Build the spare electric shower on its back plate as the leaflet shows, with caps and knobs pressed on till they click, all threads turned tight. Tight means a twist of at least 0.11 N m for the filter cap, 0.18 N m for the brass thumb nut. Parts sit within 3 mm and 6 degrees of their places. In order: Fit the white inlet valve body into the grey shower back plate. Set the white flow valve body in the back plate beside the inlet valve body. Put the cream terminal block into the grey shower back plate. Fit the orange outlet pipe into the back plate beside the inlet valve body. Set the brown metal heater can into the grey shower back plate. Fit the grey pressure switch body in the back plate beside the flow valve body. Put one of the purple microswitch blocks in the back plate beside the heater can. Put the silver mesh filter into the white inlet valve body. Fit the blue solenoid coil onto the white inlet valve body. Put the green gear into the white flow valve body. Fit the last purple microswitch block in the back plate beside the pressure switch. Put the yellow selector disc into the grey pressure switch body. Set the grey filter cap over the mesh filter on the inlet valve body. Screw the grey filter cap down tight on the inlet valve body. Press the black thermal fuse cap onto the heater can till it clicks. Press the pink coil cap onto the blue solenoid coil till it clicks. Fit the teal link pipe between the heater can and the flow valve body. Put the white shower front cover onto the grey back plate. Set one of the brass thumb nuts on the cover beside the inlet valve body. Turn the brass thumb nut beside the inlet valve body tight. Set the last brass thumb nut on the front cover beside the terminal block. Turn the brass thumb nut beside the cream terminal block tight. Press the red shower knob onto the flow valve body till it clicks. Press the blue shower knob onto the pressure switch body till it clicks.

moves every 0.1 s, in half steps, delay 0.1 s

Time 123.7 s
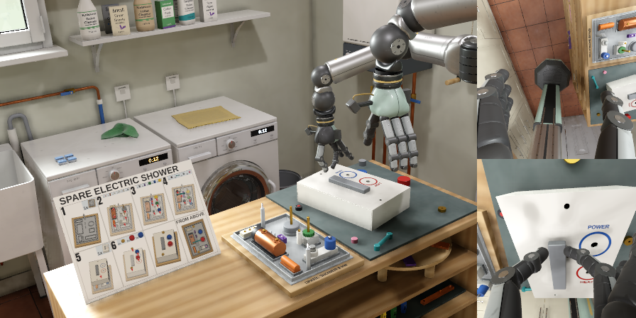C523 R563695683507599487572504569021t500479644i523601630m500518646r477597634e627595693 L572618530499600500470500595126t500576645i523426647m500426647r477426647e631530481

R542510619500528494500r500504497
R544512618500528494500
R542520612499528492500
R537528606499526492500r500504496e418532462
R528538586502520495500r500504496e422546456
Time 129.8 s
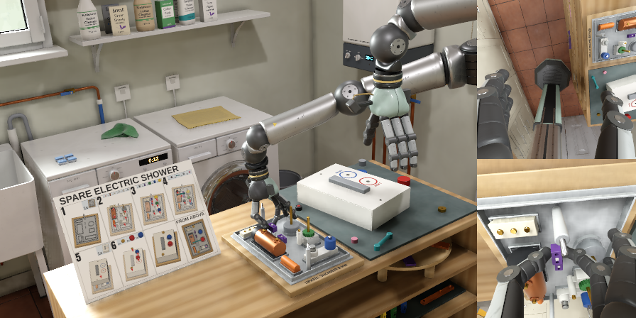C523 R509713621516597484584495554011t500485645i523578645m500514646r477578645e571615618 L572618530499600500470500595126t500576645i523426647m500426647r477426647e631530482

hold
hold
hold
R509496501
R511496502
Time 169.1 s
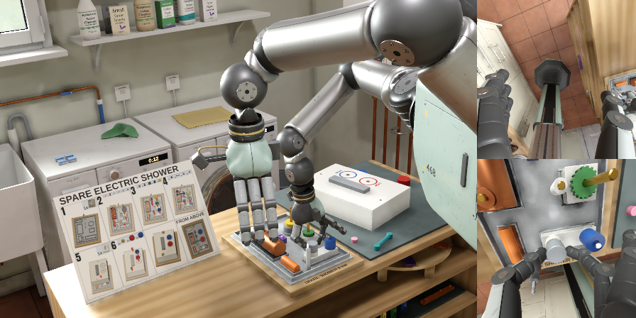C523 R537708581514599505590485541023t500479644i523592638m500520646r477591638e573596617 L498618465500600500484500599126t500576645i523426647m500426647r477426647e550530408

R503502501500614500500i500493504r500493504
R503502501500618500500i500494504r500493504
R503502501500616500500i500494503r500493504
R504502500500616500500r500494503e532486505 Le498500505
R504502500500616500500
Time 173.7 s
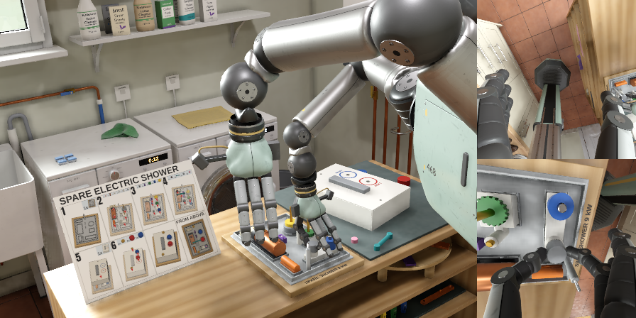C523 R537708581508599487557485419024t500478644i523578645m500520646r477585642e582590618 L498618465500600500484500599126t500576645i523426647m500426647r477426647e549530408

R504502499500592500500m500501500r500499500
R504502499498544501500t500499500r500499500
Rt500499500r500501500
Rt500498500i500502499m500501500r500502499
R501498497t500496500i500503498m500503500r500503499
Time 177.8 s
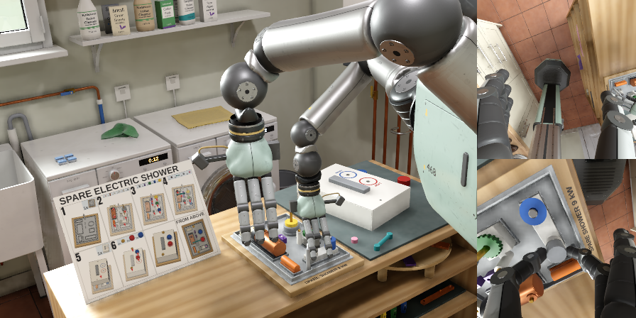C523 R537708581503599485518485403025t500478644i523585643m500521646r477587641e585588618 L498618465500600500484500599126t500576645i523426647m500426647r477426647e549530408

Rt500499500
Rt500498500m500500499
Rt500496500m500502500
Rt500497500
Rt500499500m500502500
R501496497500478500500t500499500i500505497m500502500r500504497
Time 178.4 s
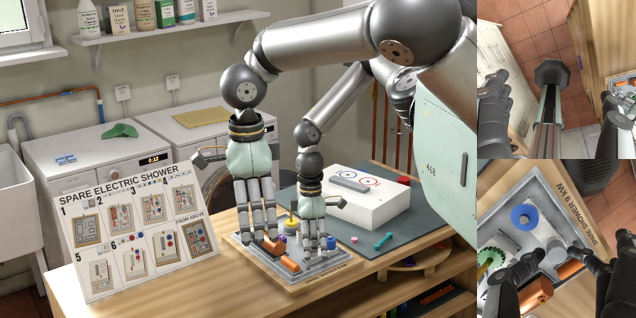C523 R537708581501599485499485401031t500475644i523586641m500523646r477587641e587588619 L498618465500600500484500599126t500576645i523426647m500426647r477426647e549530408

R499492498501438502500i500510493r500508494
R499492498501412502500t500498501i500512492r500511491
R499496498500402500500i500510492m500501501r500510492
R501498497500400500500i500507494r500509493
R501498497500402500500i500505496
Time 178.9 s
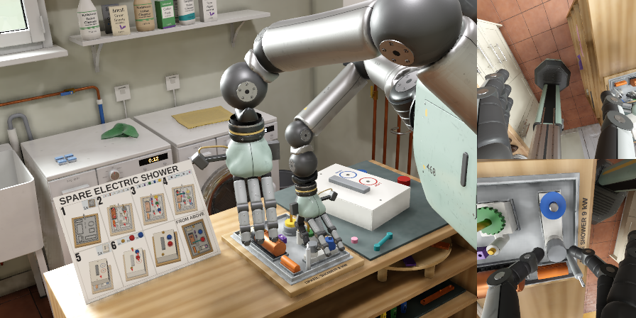C523 R537707581509599488561485422035t500473645i523598633m500526646r477597633e583590618 L498618465500600500484500599126t500576645i523426647m500426647r477426647e549530408

R501498497500404500500
R500498496500402500500r500501499
R502498495500402500500
R503498497503402501500
R503498497501402502500
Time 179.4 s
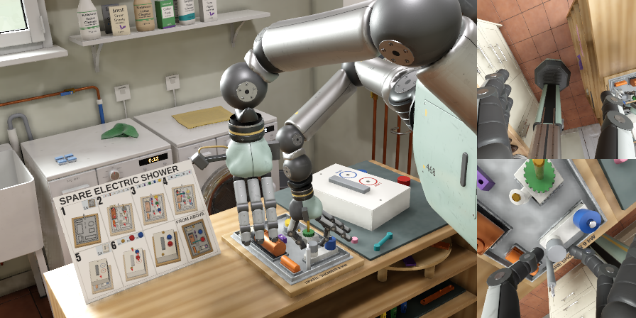C523 R537707581515599499599485501036t500472645i523602629m500526647r477602630e576594617 L498618465500600500484500599126t500576645i523426647m500426647r477426647e550530408

R503498497500402500500
R502498495500424500500t500504500m500496500
R501498497500464500500t500505500m500494500
Rt500505500
Rt500501500m500498500
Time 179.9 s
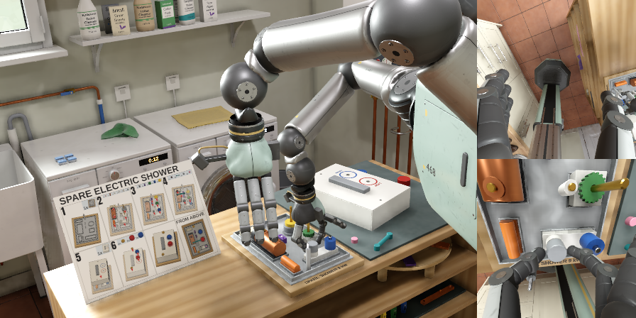C523 R537707581513599507580486559029t500475645i523602629m500523647r477602629e573596617 L498618465500600500484500599126t500576645i523426647m500426647r477426647e550530408

R504498499501500502500t500503499m500494498r500499501
Rt500508497i500497503m500487495r500494505
Rt500512496i500493506m500480492
Ri500492506m500482493r500494505
R501498497500504500500t500512496i500493506m500482493r500494505
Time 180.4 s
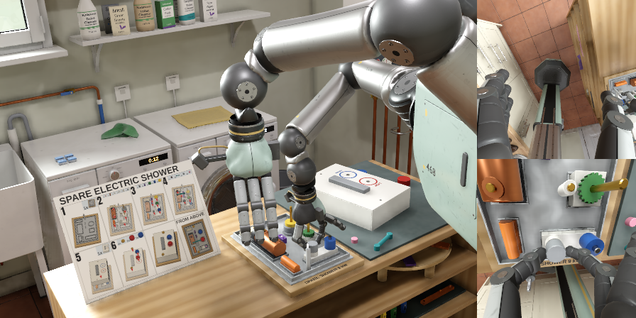C523 R537707581512599508580486559024t500478644i523600632m500520646r477598633e573596617 L498618465500600500484500599126t500576645i523426647m500426647r477426647e550530408

R501502497500508500500i500494505r500494505
R501504497500534500500i500493504r500493505
R502502499500578500500
R501502502500608500500
R503502501500614500500i500502499r500497502
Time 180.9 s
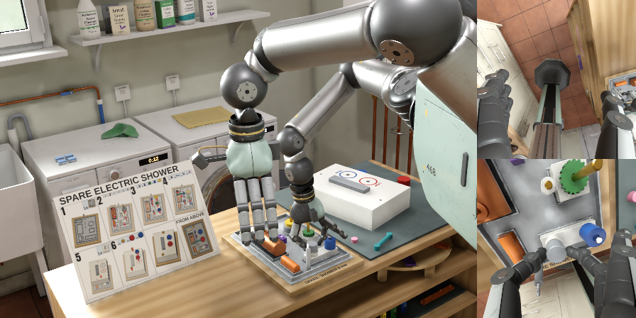C523 R537708581514599502596486523023t500479644i523585642m500520646r477589640e574595617 L498618465500600500484500599126t500576645i523426647m500426647r477426647e549530408

R503500501500614500500r500496502
R503500501500616500500
R504502500500618500500e529488504 Le497502503
R504502500500616500500r500497502
R504502499500616500500t500505498m500490497r500499501
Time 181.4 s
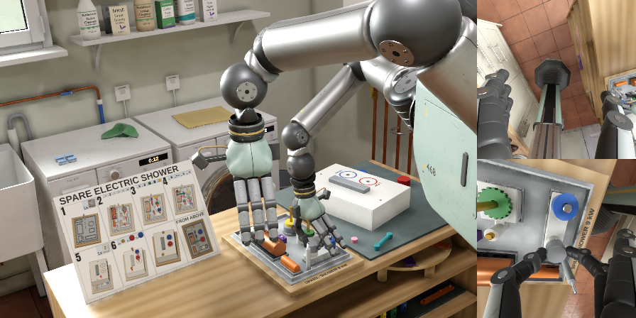C523 R537708581511599490573485433023t500479644i523588641m500520646r477585642e580591618 L498618465500600500484500599126t500576645i523426647m500426647r477426647e549530408

R504502499500616500500t500500501i500499500m500500501r500501500
R504502499498592501500t500499500m500501500
R504502499498544501500r500501499
Rt500499499m500500499
Rt500499500m500501500
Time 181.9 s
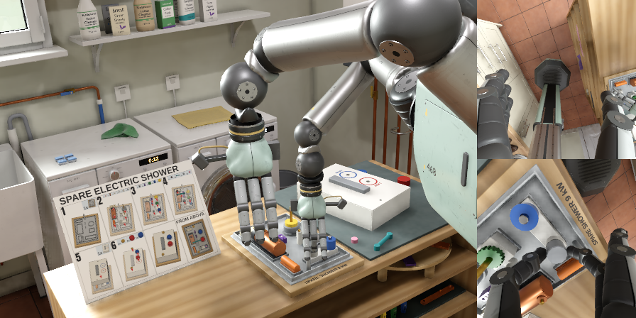C523 R537708581500599484500484401027t500477644i523584643m500522646r477585642e586587619 L498618465500600500484500599126t500576645i523426647m500426647r477426647e549530408

Rt500497500m500503500
Rt500497500i500505497
Rt500497500m500502500
R502496499500478500500i500509494m500501500r500505497
R500492500502440499500i500513491m500501500r500511493
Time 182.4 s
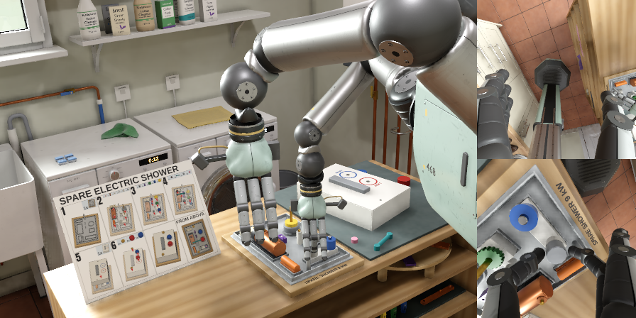C523 R537708581500599484501484401033t500474644i523585643m500525646r477585642e587587619 L498618465500600500484500599126t500576645i523426647m500426647r477426647e549530408

R500492500502412499500t500499500i500510493r500512492
R499494498500404500500t500499501i500513490m500501500r500510492
R501498497500404500500m500501500r500506495
R501498497500402500500
R501498497500400500500i500504496r500507494
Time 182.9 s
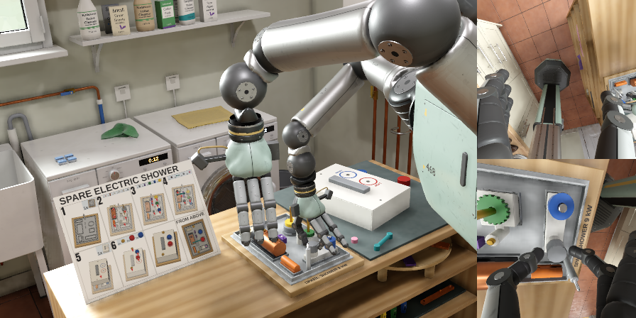C523 R537707581511599489573484434035t500472645i523599632m500526646r477597634e581590618 L498618465500600500484500599126t500576645i523426647m500426647r477426647e549530408

R501498497500402500500r500504496
R502498495500404500500r500504496
R502498495501402502500
R502498495501402502500
R503498497500402500500
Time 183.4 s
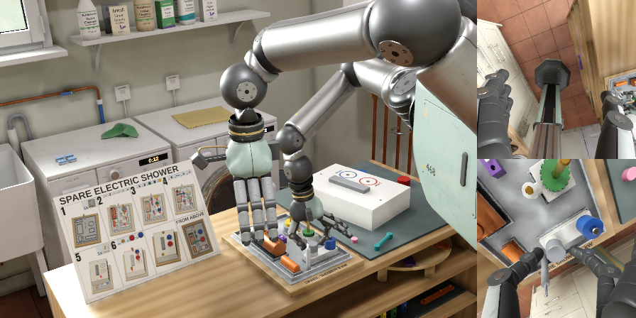C523 R537707581515599502597485519036t500472645i523602629m500526646r477602629e575594617 L498618465500600500484500599126t500576645i523426647m500426647r477426647e549530408

R503498497500424500500t500504500m500497500
R504498499500464500500t500505500m500496500
R502498499t500505500m500496500
Rt500505500m500496500
Rt500502500m500498500
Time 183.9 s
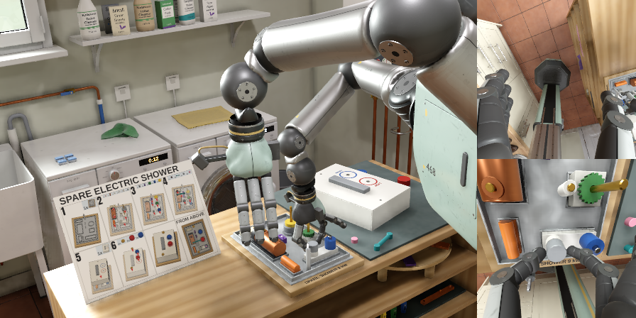C523 R537707581512599508579485559029t500476645i523602629m500523646r477602629e573596617 L498618465500600500484500599126t500576645i523426647m500426647r477426647e549530408

Rt500506498i500497503m500491497r500497503
Rt500510496i500495504m500484494r500495504
Rt500512495i500494505m500481493r500494505
R504500499500502500500t500513496i500494505r500494505
R504502499500508500500t500512496i500494505r500494505
R502502499500536500500i500493505m500482494r500493505
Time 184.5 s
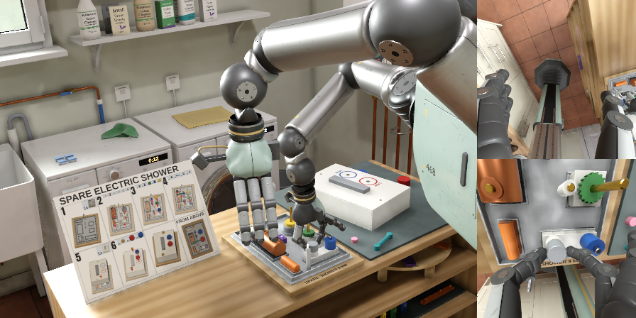C523 R537708581513599507580486558024t500478644i523596634m500521646r477596634e573596617 L498618465500600500484500599126t500576645i523426647m500426647r477426647e549530408

R502502499500578500500i500493505r500493505
R503502501500604500500i500493504r500493504
R503502501500614500500i500493504r500493504
R503502501502616499500i500493504r500493504
R504502499500618500500i500493504r500493504e525490505 Le498502505
